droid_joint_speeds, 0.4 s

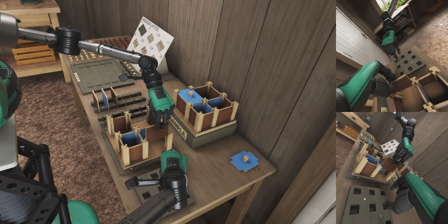R joints 30 75 -54 99 134 -35 -81, 442 -253 112, 18 30 -94, 46 82 35, 19, tips 15 23 125, 15 71 125, 6 43 74, -10 41 66, -21 39 59. L joints 70 16 -77 71 96 -57 -43, 490 -94 162, -2 -8 -100, -3 100 -8, 1, tips 16 -37 124, 24 -53 126, 7 -54 125, -10 -43 56, -22 -42 50. Torso joints 363. Base. Camera 190 -638 703, 42 67 -61, 87 -48 6

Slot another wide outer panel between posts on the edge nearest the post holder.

[0.00, 0.00, 0.00, 0.00, 0.00, 0.00, 0.00, 0.80, 0.000, 0.000, 0.000, 0.000, 0.000, 0.000, 0.000, 0.000, 0.000, 0.000, 0.000, 0.000, 0.000, 0.000, 0.000, -0.10, -0.07, 0.00, -0.15, 0.02, 0.01, -0.20, 1.00, 0.000, 0.000, 0.000, 0.000, 0.000, 0.000, 0.000, 0.000, 0.000, 0.000, 0.000, 0.000, 0.000, 0.000, 0.000, 0.000, 0.000, 0.000, 0.000]
